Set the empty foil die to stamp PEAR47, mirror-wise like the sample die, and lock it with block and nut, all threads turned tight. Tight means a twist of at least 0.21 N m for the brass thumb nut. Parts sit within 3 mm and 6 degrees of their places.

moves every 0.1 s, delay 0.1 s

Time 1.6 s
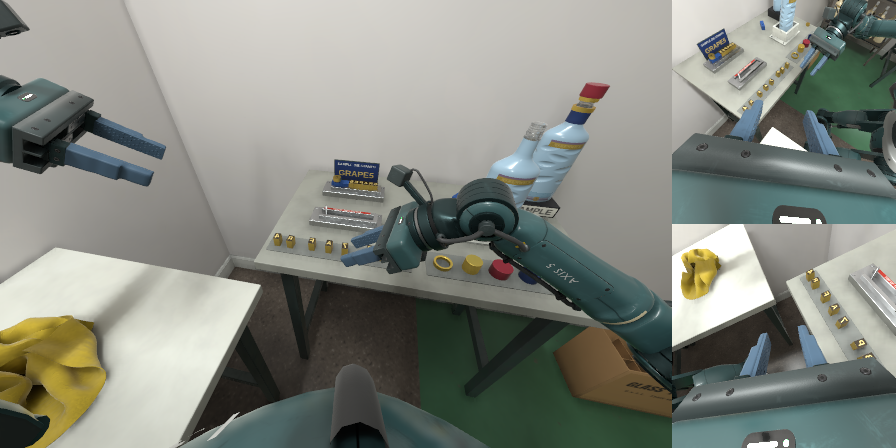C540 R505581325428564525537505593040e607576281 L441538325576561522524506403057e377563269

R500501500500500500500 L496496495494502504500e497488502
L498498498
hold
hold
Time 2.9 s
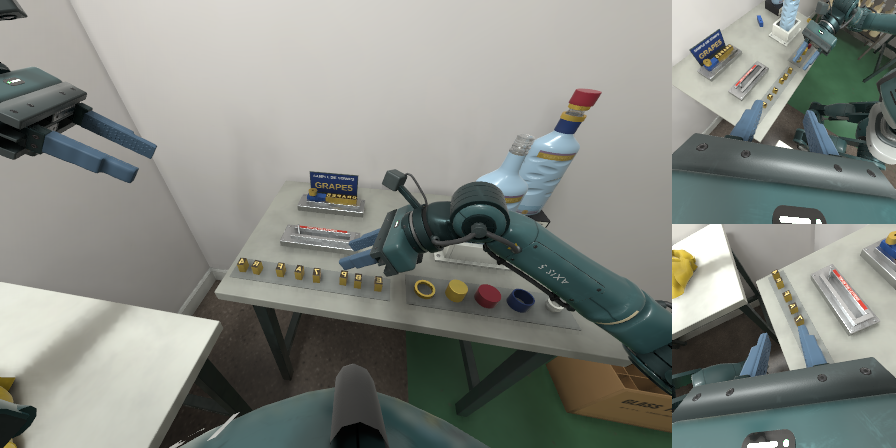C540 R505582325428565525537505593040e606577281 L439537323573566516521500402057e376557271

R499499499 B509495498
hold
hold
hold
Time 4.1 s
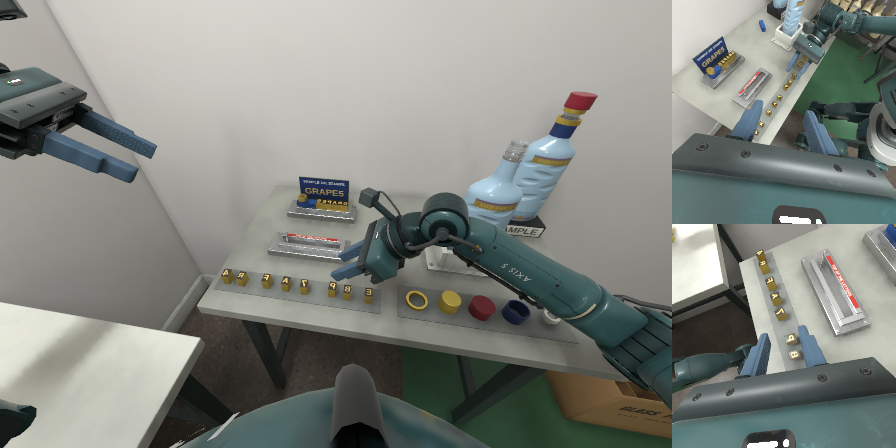C540 R500595328433572517527502596040e601579284 L439537323573566516521500402057e376557271

R492529505500495495500
R496516502500498498500
hold
hold
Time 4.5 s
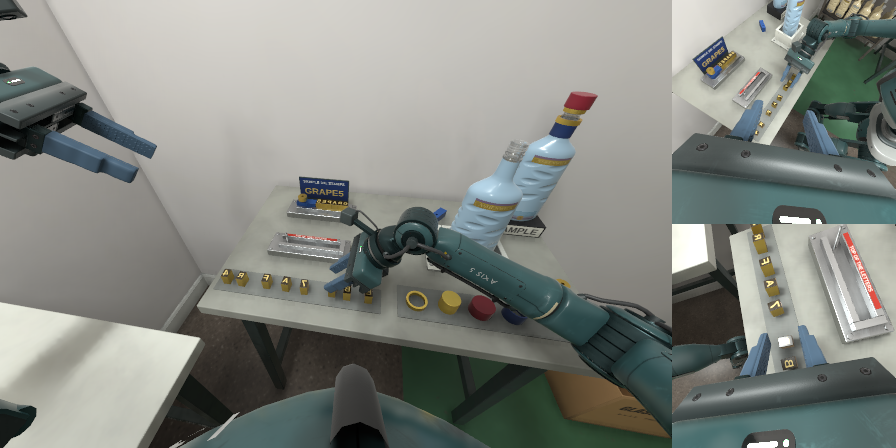C540 R497606329436576513520500598040e595581286 L439537323573566516521500402057e376557271

R501500500
R500502500
R497510500
R494518499
R495516499
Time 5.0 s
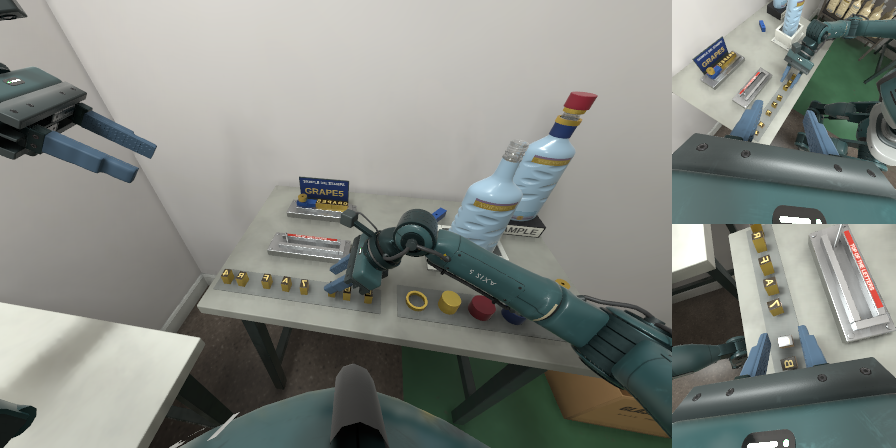C540 R496607329436576513520500598040e595582286 L439537323573566516521500402057e376557271

R498508500501500500473
R500504500
hold
R501501500
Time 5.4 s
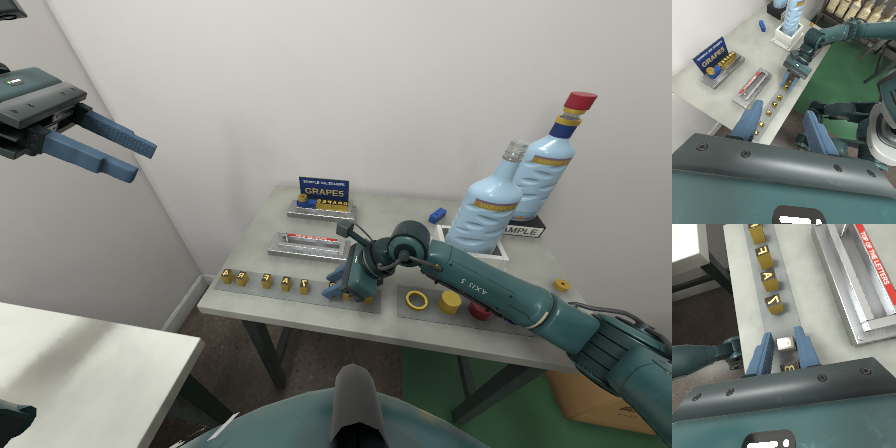C540 R495612329436575514520500598026e594584285 L439537323573566516521500402057e376557271

hold
hold
R500488500
R500475501
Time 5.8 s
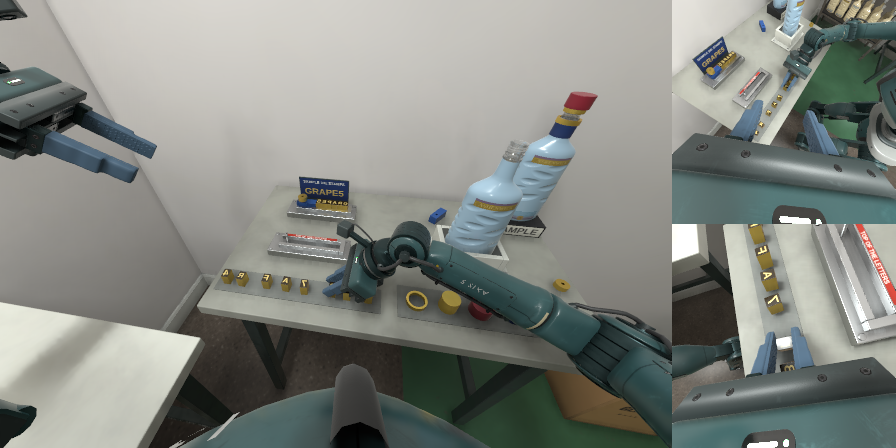C540 R495612329436576513520500598021e594584284 L439537323573566516521500402057e376557271

R499469506
R499471514500499501500
R499480528
R499491539500498500500
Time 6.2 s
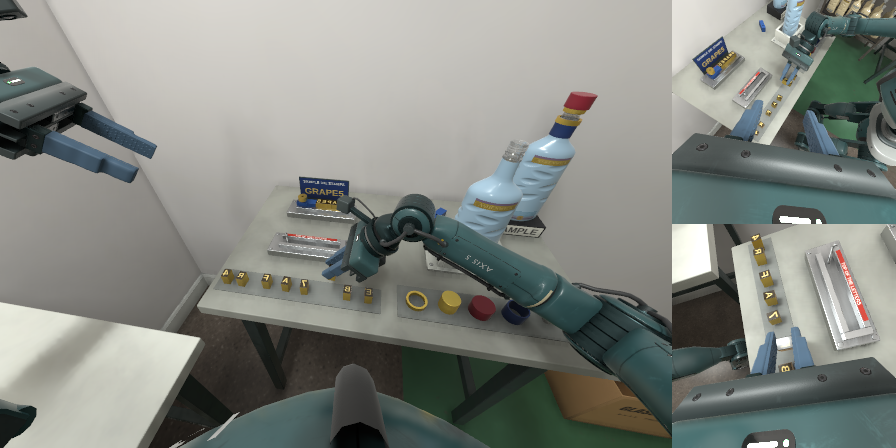C540 R495600334435575513519500598021e593579289 L439537323573566516521500402057e376557271

R500497544500497500500
R500499544500498500500
R501502538500499500500
R501505529500499500500
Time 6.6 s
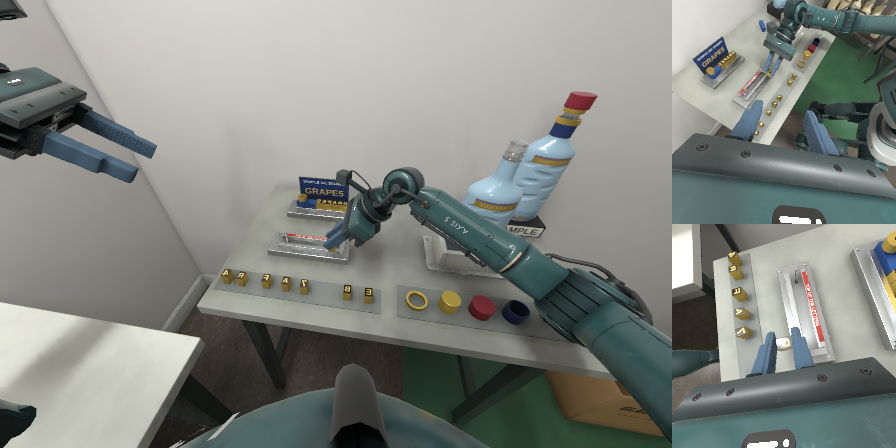C540 R494598352435575510516501599021e585574296 L439537323573566516521500402057e376557271

R503509519
R504513509
R502510503
hold
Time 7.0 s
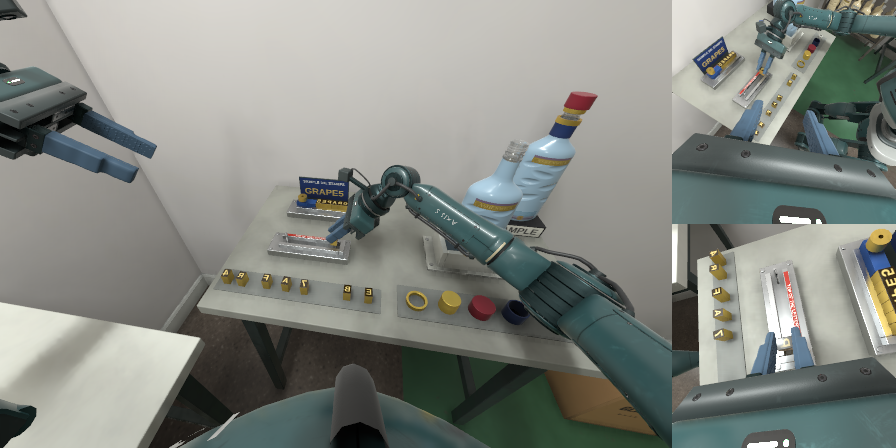C540 R496603360435575510516501599021e580573299 L439537323573566516521500402057e376557271

hold
R500499500
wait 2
R501500501
R501502501500499500500
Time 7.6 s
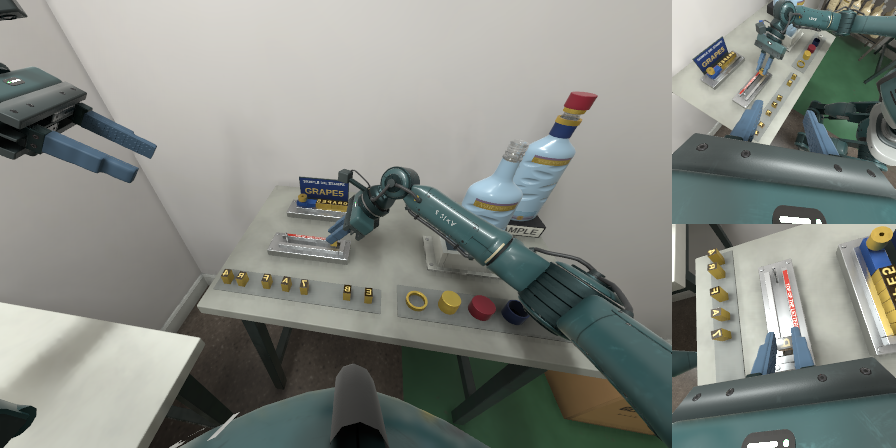C540 R496603360435575510516500599021e580574298 L439537323573566516521500402057e376557271

R501503501
R501505501
R502505500
R502505499
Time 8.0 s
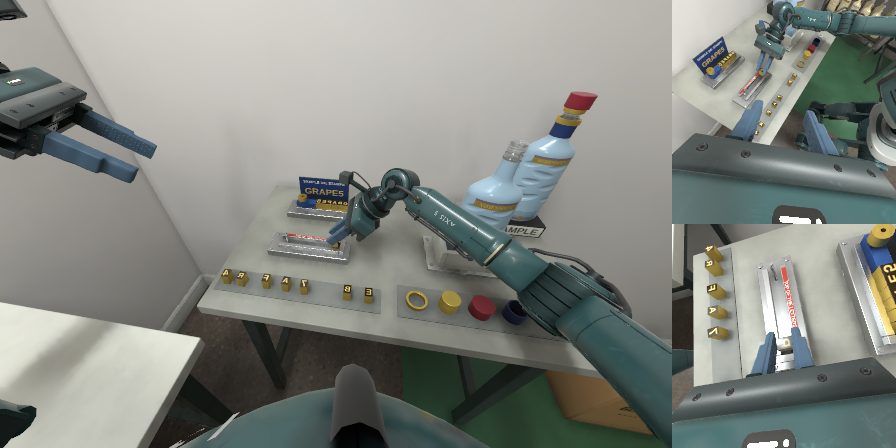C540 R496605360435575509515500599021e579574298 L439537323573566516521500402057e376557271

R502505500
R502504500
R502503500
R502503500
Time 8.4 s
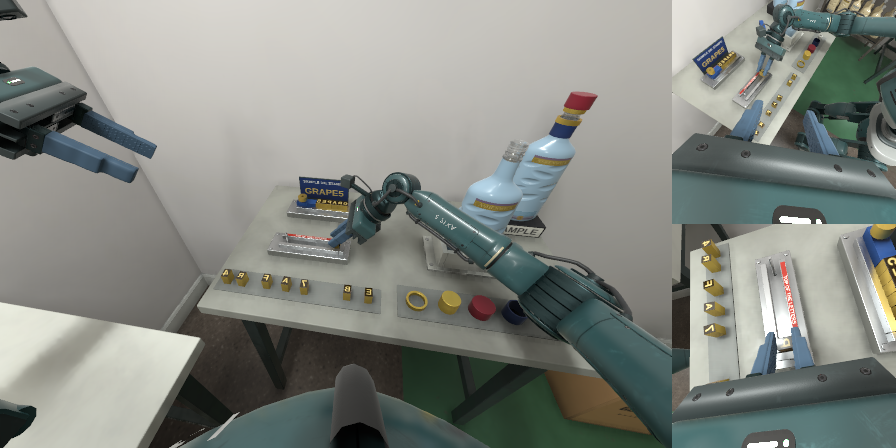C540 R497607360435575509515500599021e580575298 L439537323573566516521500402057e376557271

R502503500
R501503500
hold
R501501500500500499500
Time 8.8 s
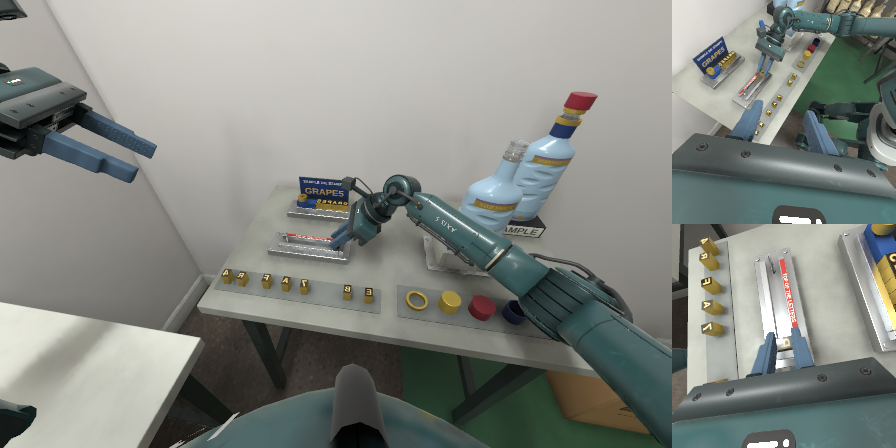C540 R497608360435575509515500599021e580575297 L439537323573566516521500402057e376557271

hold
hold
R501500500500500500515
R501499500
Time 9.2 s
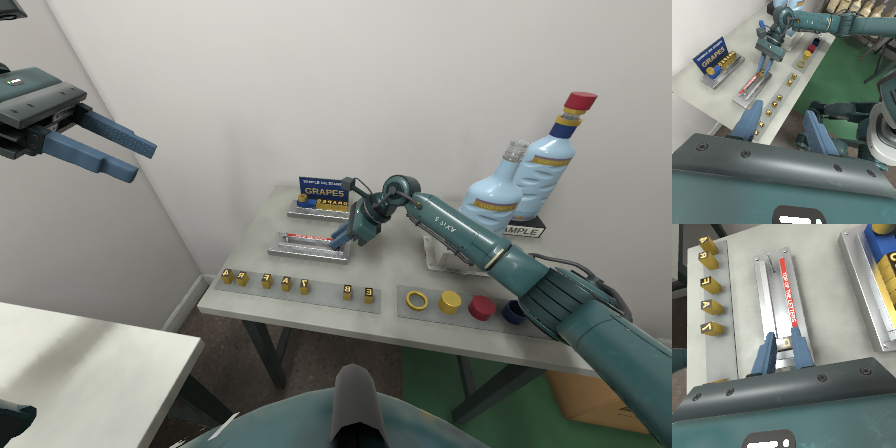C540 R497608360435576509515500599021e580575297 L439537323573566516521500402057e376557271

R501498500
R500496499
R502488499
R506480497500500500504
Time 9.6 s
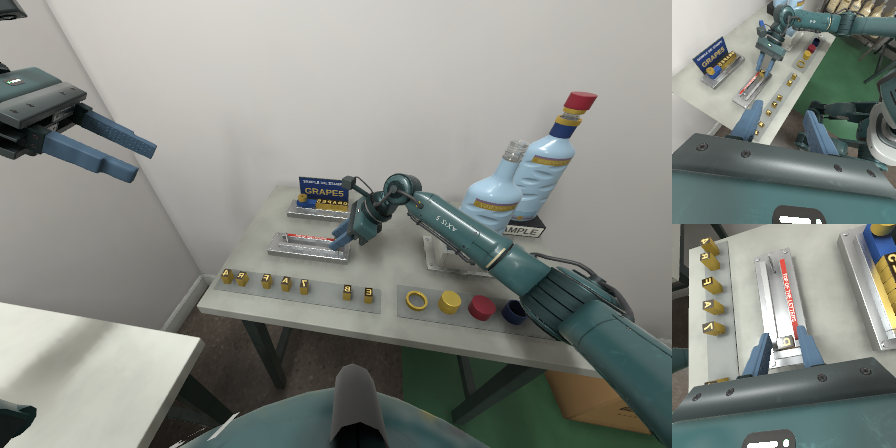C540 R498607360435576509515500599036e580575297 L439537323573566516521500402057e376557271

R511481487
R515489474500499499500
R518497465500498499500
R518501461500497500500
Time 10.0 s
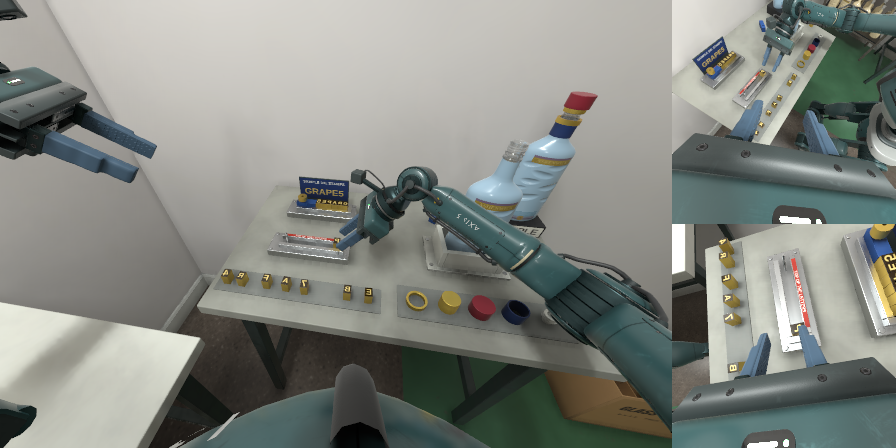C540 R503600352436576509514500599040e588574295 L439537323573566516521500402057e376557271

R519503458500497500500
R519504459
R518506462499498499500
R516509466499497499500
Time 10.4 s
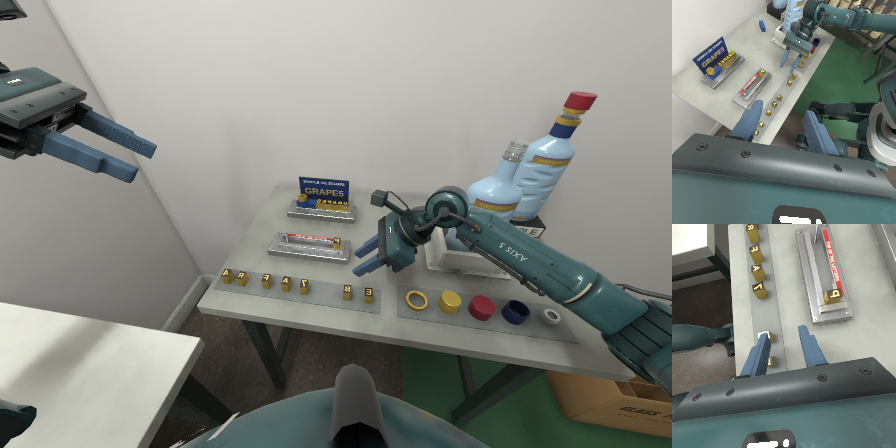C540 R512601334436576508511499599040e602576285 L439537323573566516521500402057e376557271

R510515478
R504518490
R501512497
hold
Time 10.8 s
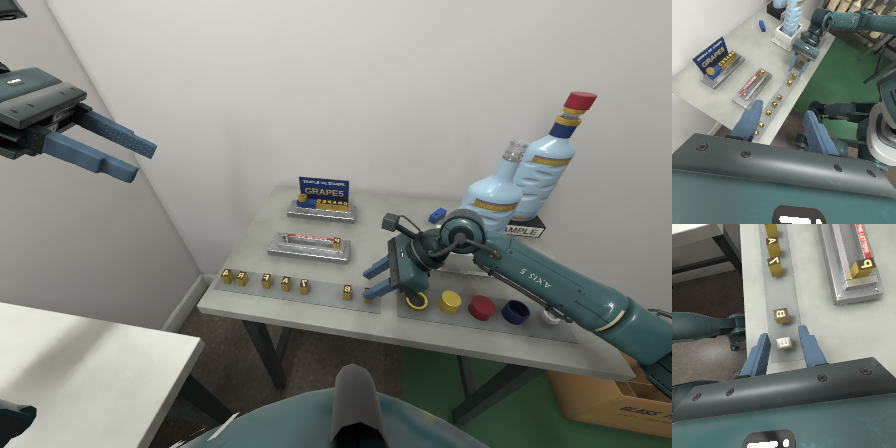C540 R515607326436577506509500600040e608578277 L439537323573566516521500402057e376557271

R500501501
hold
R499501500
R498505498
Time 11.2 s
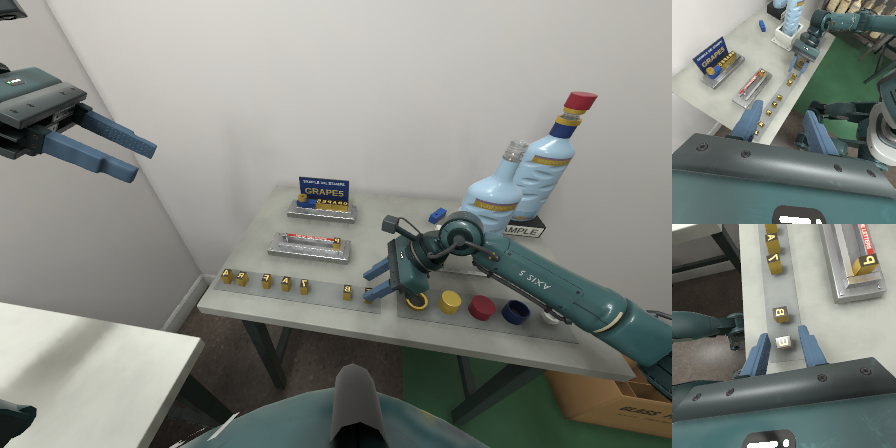C540 R515608326436577506509500600040e608578277 L439537323573566516521500402057e376557271

R497510497500499500500
R497510498
R499507500500500500473
R500504500
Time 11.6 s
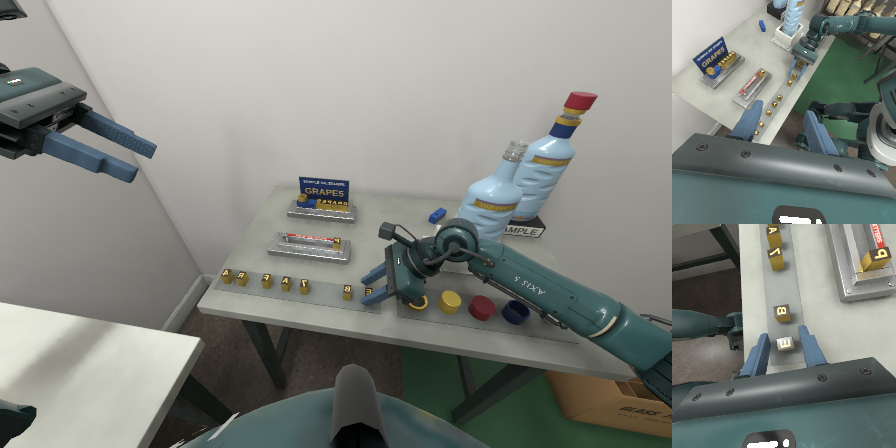C540 R514611325436577505508500600040e608580277 L439537323573566516521500402057e376557271

R500502500
R500501500
hold
hold
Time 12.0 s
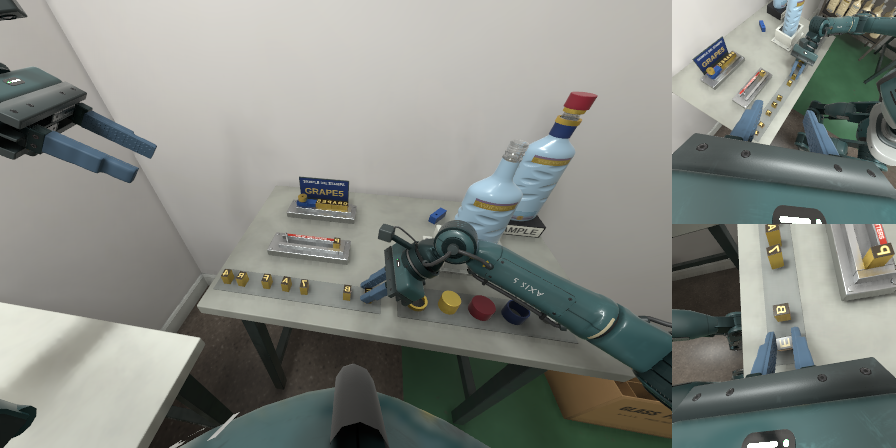C540 R514612325436577505508500600021e608580276 L439537323573566516521500402057e376557271

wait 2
R500485500500500500490
R499470502
R492467511
R484472522500501500500
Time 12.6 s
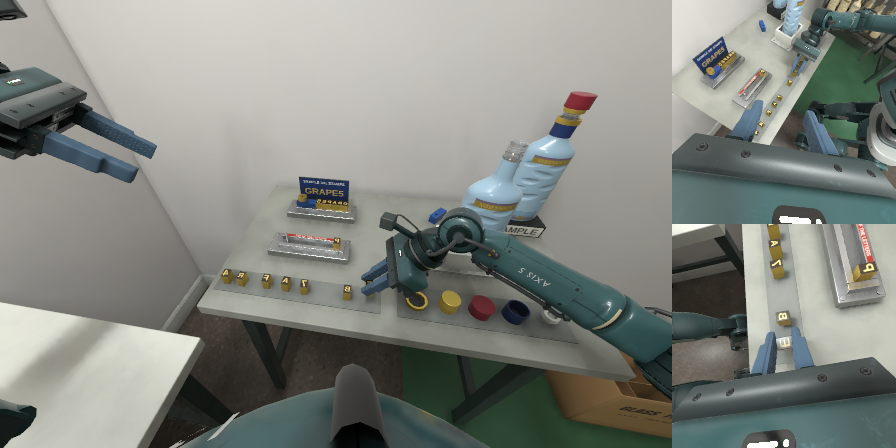C540 R514604326436577505508500600021e608578278 L439537323573566516521500402057e376557271

R477483533500502500500
R472494541500503500500
R469500544500503500500
R469501544501503500500
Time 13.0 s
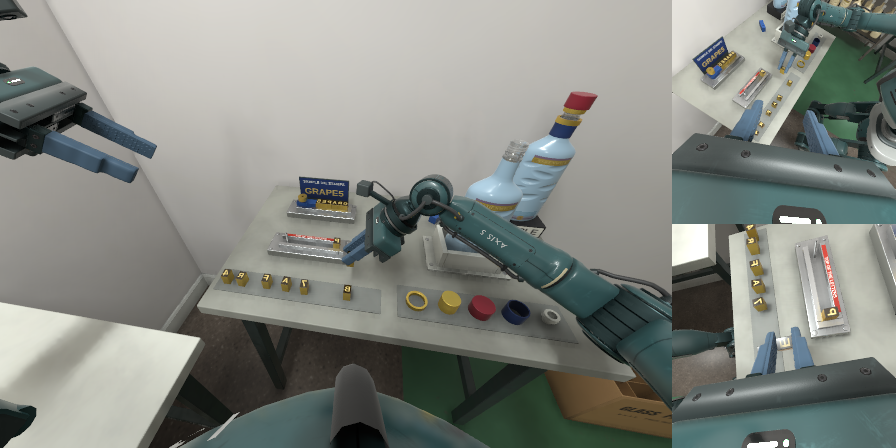C540 R503598341437577507511501599021e596575290 L439537323573566516521500402057e376557271

R472501542501503500500
R476503537501503500500
R487510525
R497515514
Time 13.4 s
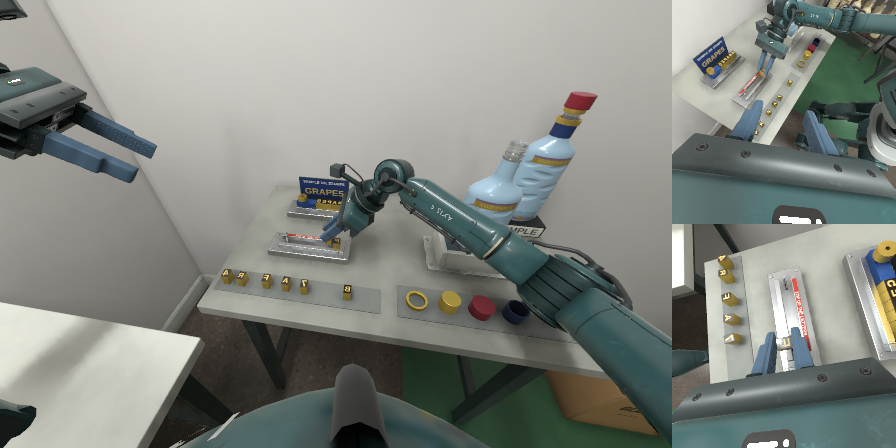C540 R491599358437577509515500599021e579571300 L439537323573566516521500402057e376557271

R501512505
hold
hold
hold
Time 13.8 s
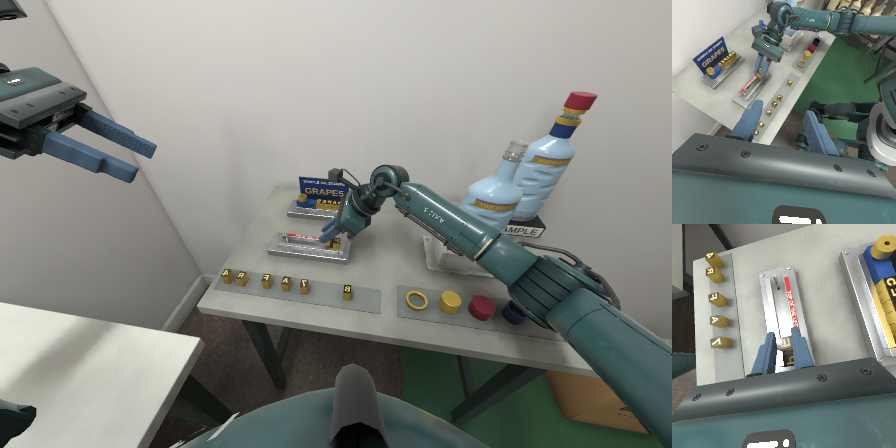C540 R491603360437577510515500599021e576572300 L439537323573566516521500402057e376557271

R501501501
R502502501
R502504500
R502505500
R501505500
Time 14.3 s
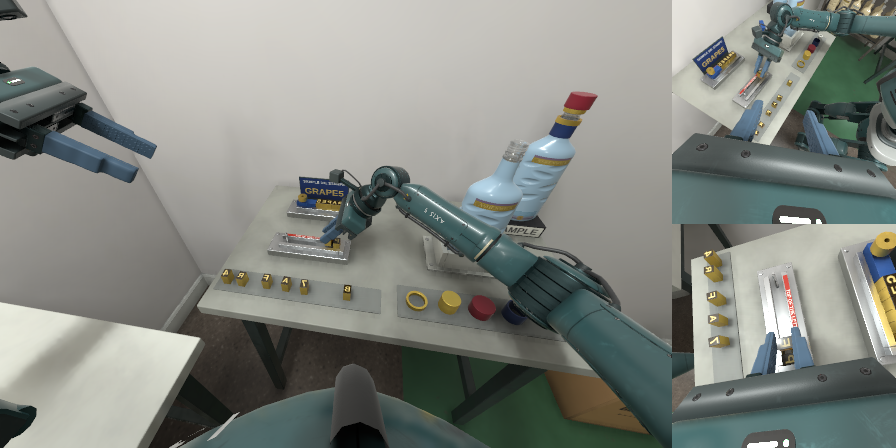C540 R492604361437577510515500599021e576573300 L439537323573566516521500402057e376557271

R502505500
R502504500
R502504499
R502504499
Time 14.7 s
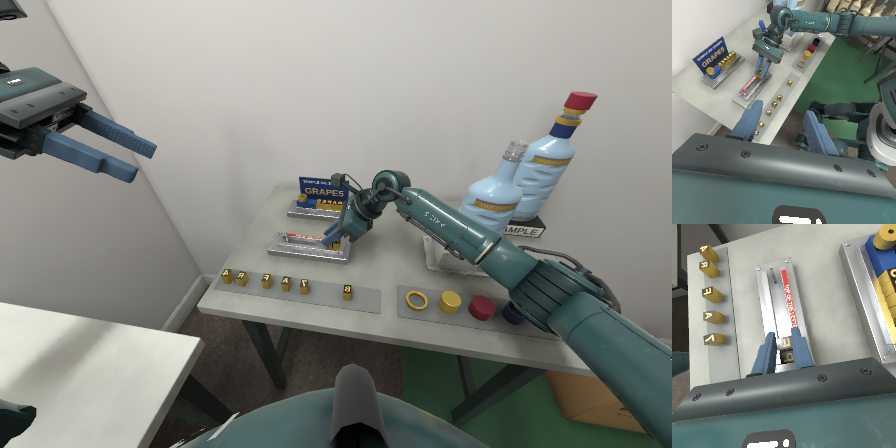C540 R493606361437577510515499599021e577573299 L439537323573566516521500402057e376557271

R502503500
R501502500
R501502500
R501502500
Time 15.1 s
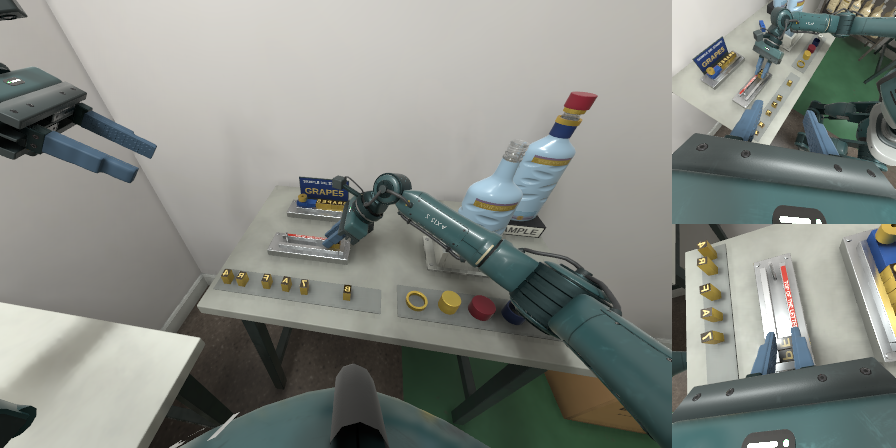C540 R493608361437577510515500599021e577574299 L439537323573566516521500402057e376557271

hold
hold
R501501500499500500515
R501500500
R501499500
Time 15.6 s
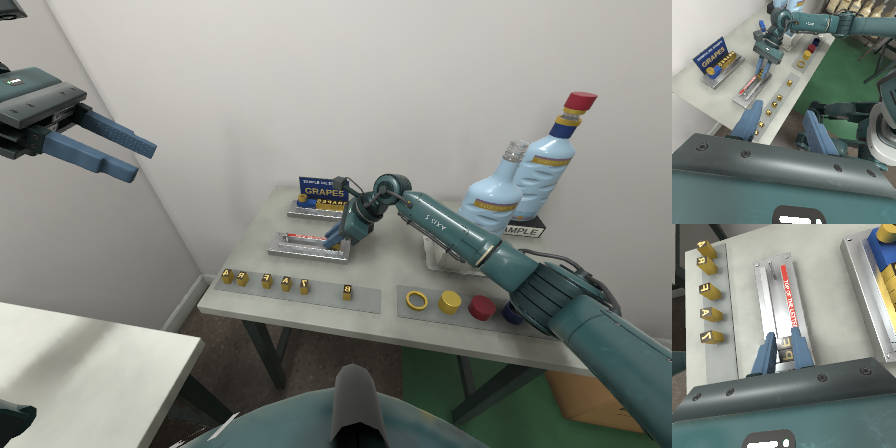C540 R493608361436577510515500599025e577574299 L439537323573566516521500402057e376557271

R500496500
R502487499
R502479497500500500504
R494482488500501500500e504500499
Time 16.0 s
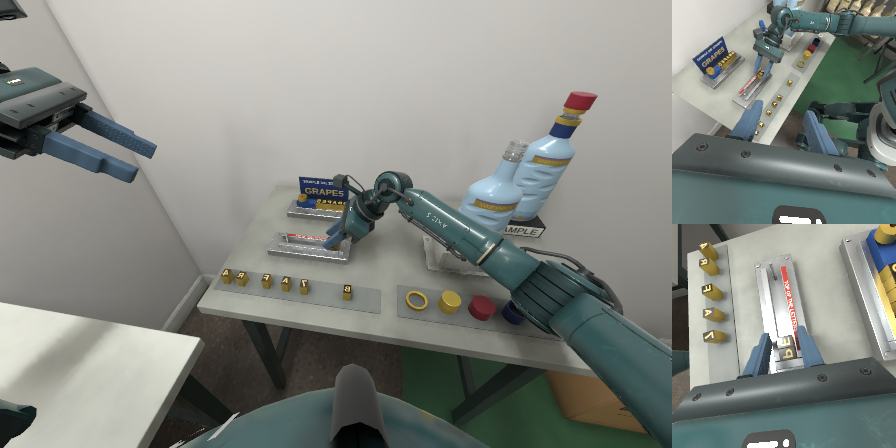C540 R494606360437577509515500599036e578573299 L439537323573566516521500402057e376557271

R483490478501502501500
R474497471501502501500
R470501469500502501500
R468503467500502502500
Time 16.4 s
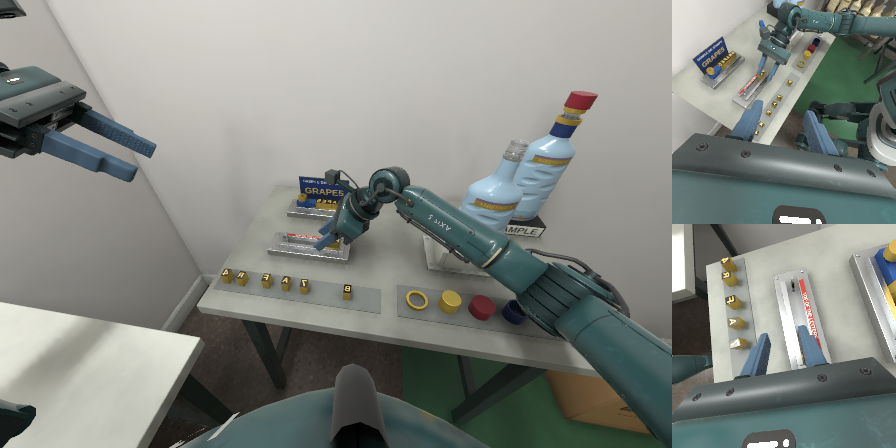C540 R488600352436576512517499598040e579574298 L439537323573566516521500402057e376557271

R469504467500502502500
R471505470500503501500
R475508473500502501500
R484514482500501501500
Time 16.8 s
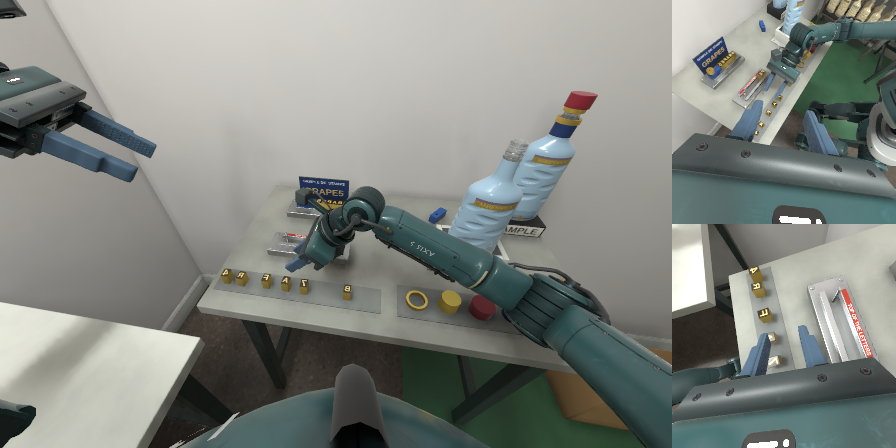C540 R474602338435575514521500598040e575579297 L439537323573566516521500402057e376557271

R493517492
R498513498
hold
hold
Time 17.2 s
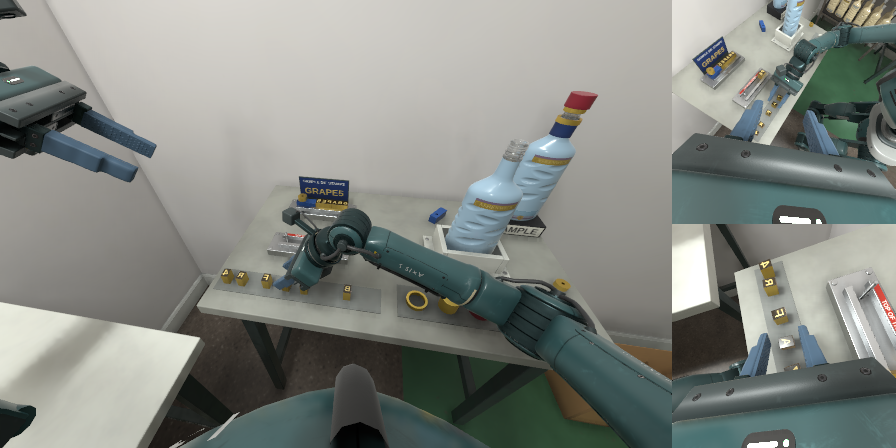C540 R470607332434574515522500598040e573582295 L439537323573566516521500402057e376557271

hold
R498506500500498500500
R497511500500497500500
R498511500500498500500
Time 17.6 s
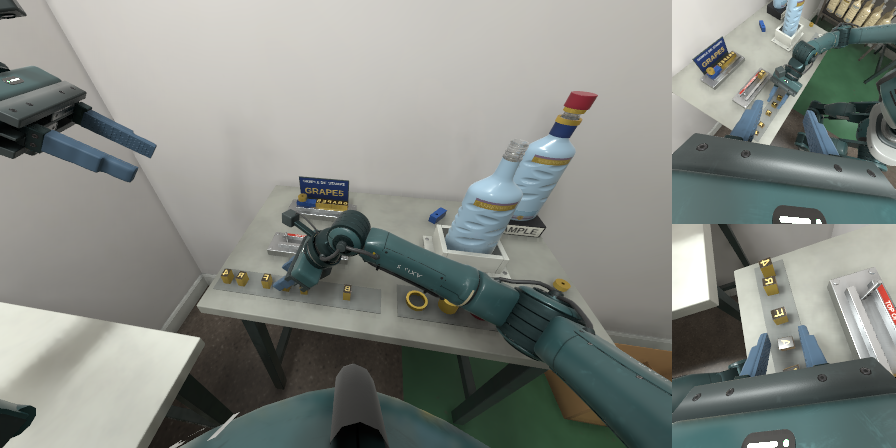C540 R469609333434574513520500598040e573583295 L439537323573566516521500402057e376557271

R499507500500499500473
R499504500
hold
hold
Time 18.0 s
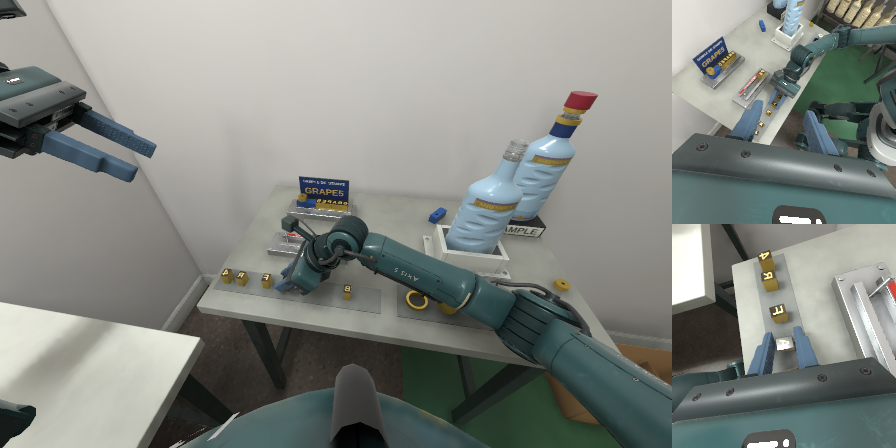C540 R469612333434574512519500598023e572584294 L439537323573566516521500402057e376557271

hold
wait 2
R500487500
R501474501
R504469507
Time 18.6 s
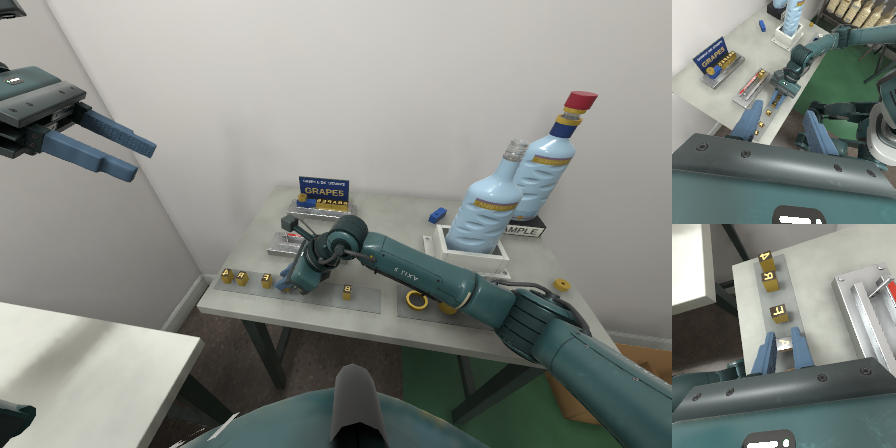C540 R469610332434574513519500598021e572583295 L439537323573566516521500402057e376557271

R509471514
R517482526500499500500
R523492536500498500500
R526498540
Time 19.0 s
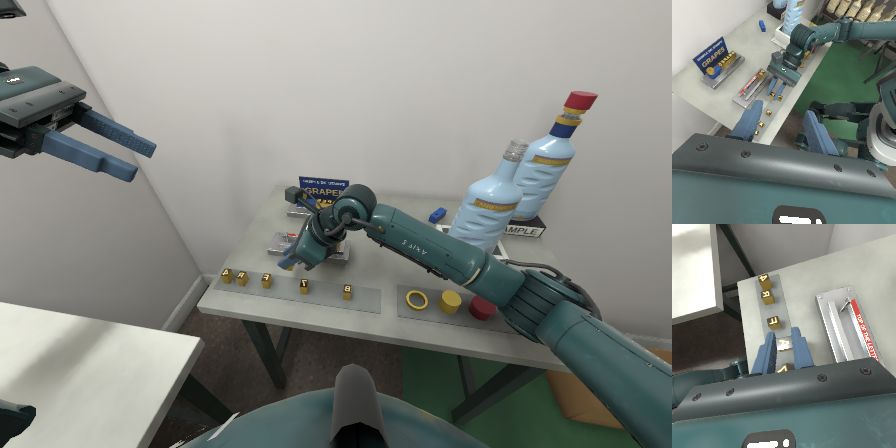C540 R473599339434574512518500598021e573577299 L439537323573566516521500402057e376557271

R525500539500499500500
R523502535500499500500
R519504528500499501500
R513509518
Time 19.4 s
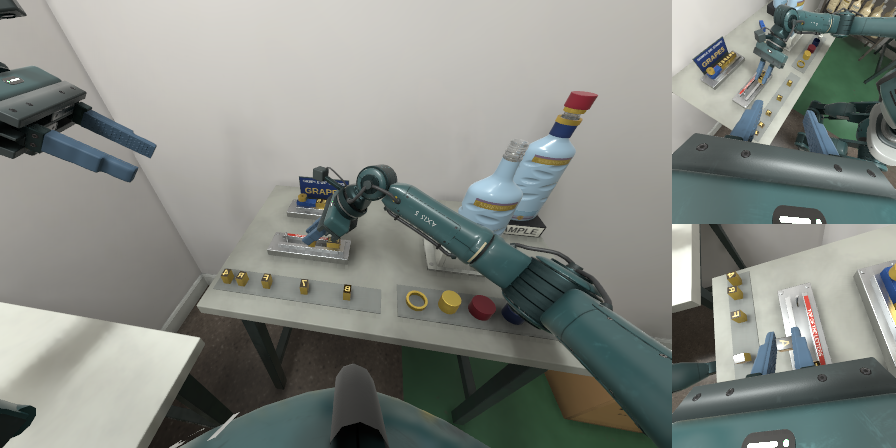C540 R484599356434574510516501599021e574572301 L439537323573566516521500402057e376557271

R507513509
R503510503
hold
hold
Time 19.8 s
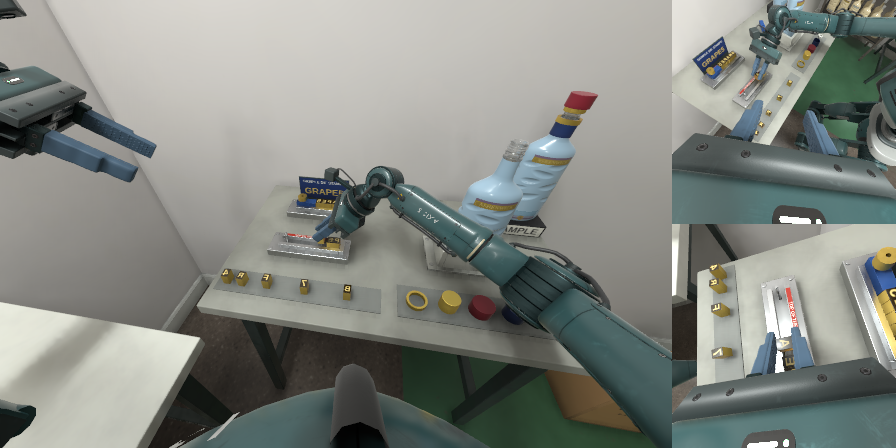C540 R487603361433574510516501599021e573573300 L439537323573566516521500402057e376557271

hold
R501501500
R502502500
R502504500
R501505500
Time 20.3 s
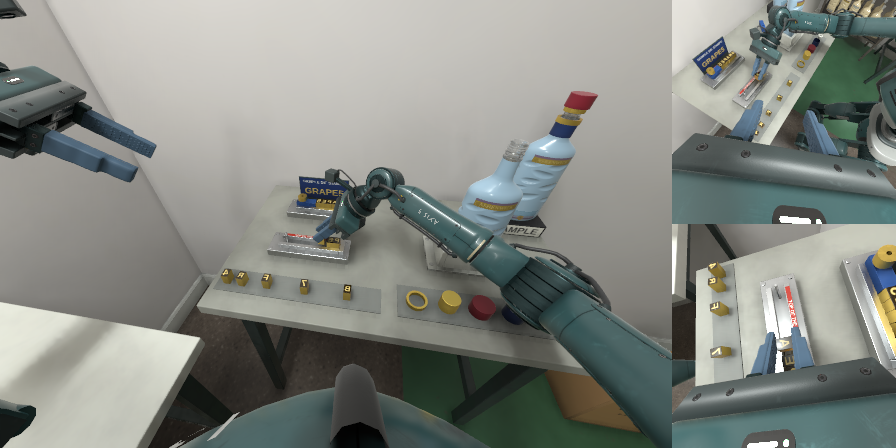C540 R488604361433574510516500599021e574573300 L439537323573566516521500402057e376557271

R502505500
R502505500
R502505500
R502505499
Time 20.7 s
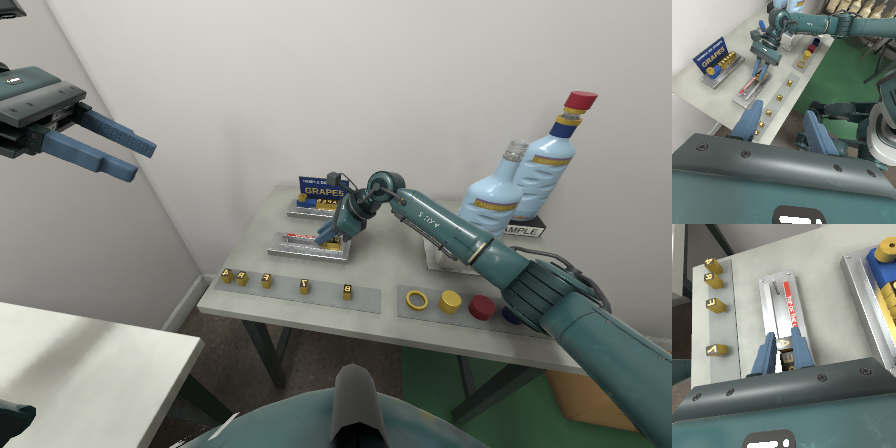C540 R488606361433574510516500599021e574574300 L439537323573566516521500402057e376557271

R502503499
R501502500
R501502500
R501502500
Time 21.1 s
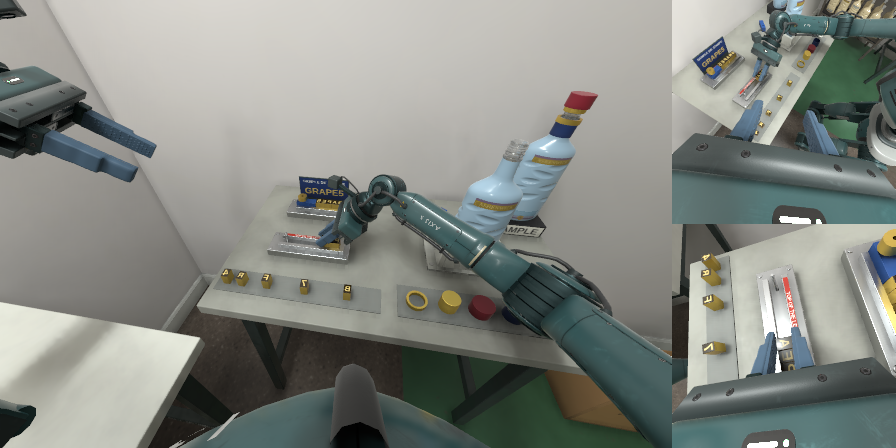C540 R489607361433574510516500599021e575575299 L439537323573566516521500402057e376557271

R501502500
R501502500500500499500
hold
hold
R501501500500500500515
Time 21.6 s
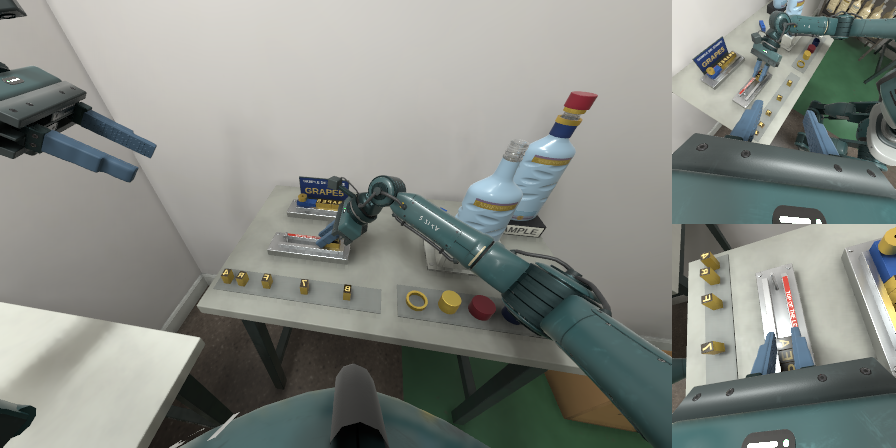C540 R489608361434574511516500599021e575575299 L439537323573566516521500402057e376557271

hold
R501500500
R500496500
R502486499
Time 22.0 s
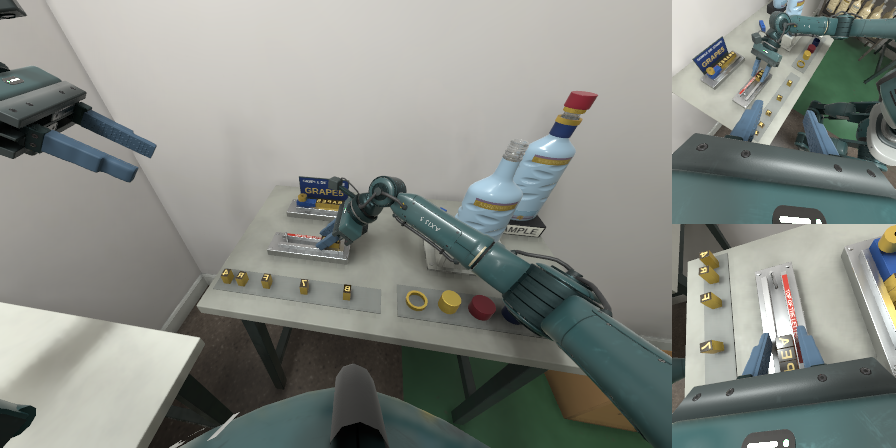C540 R489608361434574511516500599036e575575299 L439537323573566516521500402057e376557271

R502477497500500500504
R488481490e497497502
R471491484500502500500
R460498480
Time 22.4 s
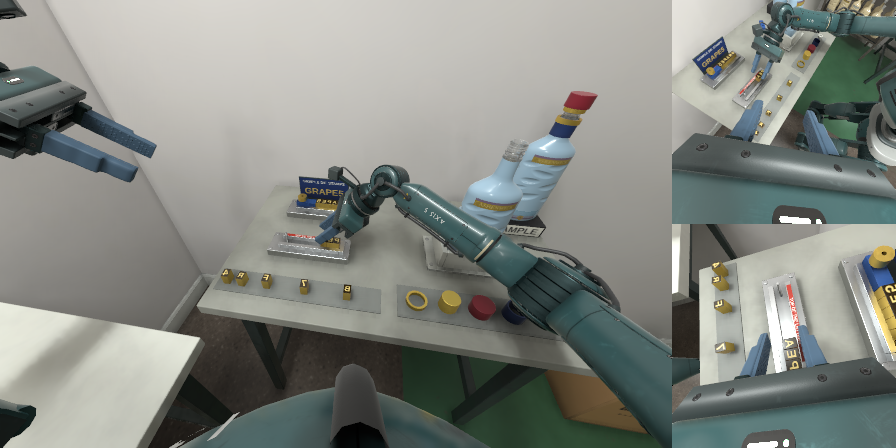C540 R488601359434574511516500599040e575573300 L439537323573566516521500402057e376557271

R457501478500502500500
R457502477500503500500
R456502477500503501500
R455502477500502501500
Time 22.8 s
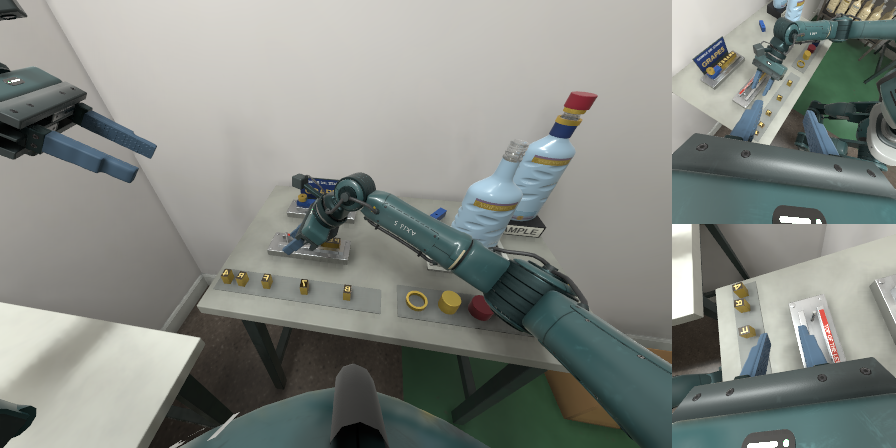C540 R470601350434574513520500598040e567575301 L439537323573566516521500402057e376557271

R456503477501502500500
R459504479501503500500
R463506481
R476513487500501500500
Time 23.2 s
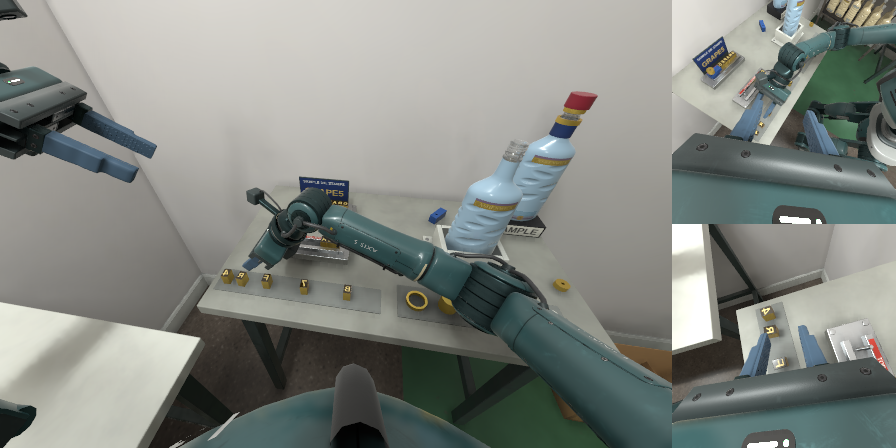C540 R451602339434573516523500597040e554576301 L439537323573566516521500402057e376557271

R489518493500501500500
R497513498
hold
hold
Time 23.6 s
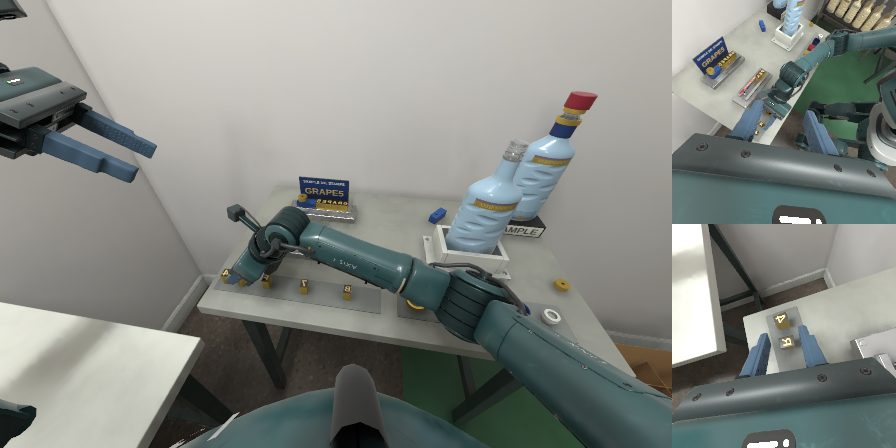C540 R444608335434573517525500597040e549578299 L439537323573566516521500402057e376557271

hold
R498506501500497500500
R497511502500495500500
R498510501
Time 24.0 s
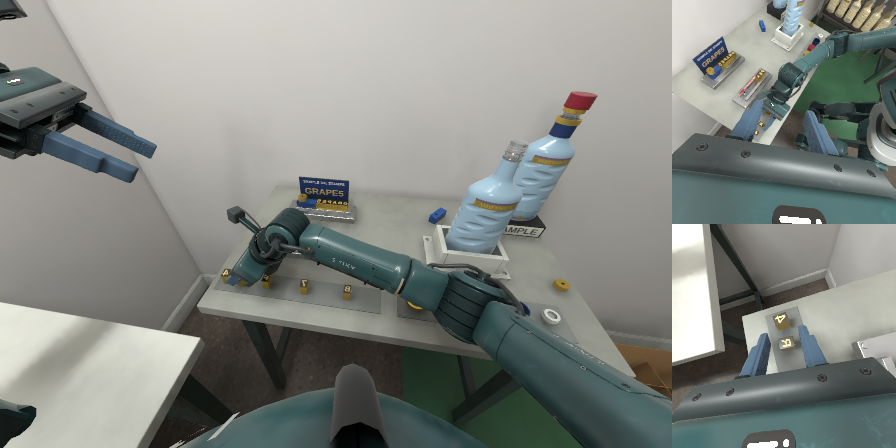C540 R443610336434573515522500598040e549578299 L439537323573566516521500402057e376557271

R499507500500499500473
R499504499
R500502500
hold
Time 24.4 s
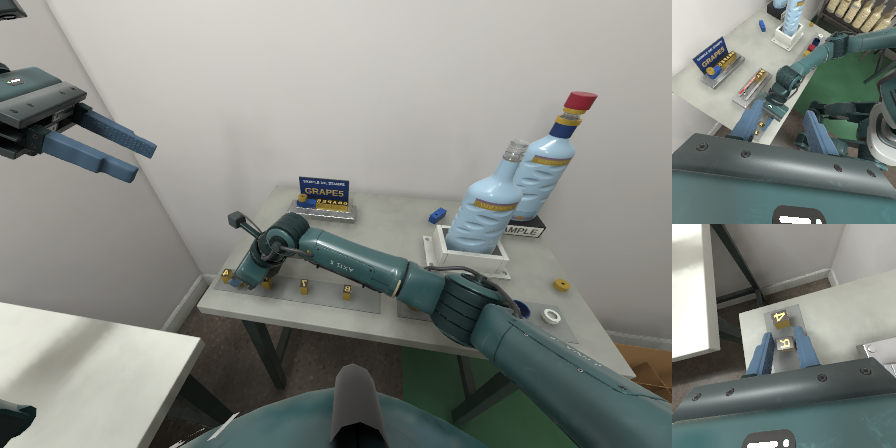C540 R443612336433573514520500598025e548579298 L439537323573566516521500402057e376557271

hold
hold
hold
R500487500
R501473501e501491505
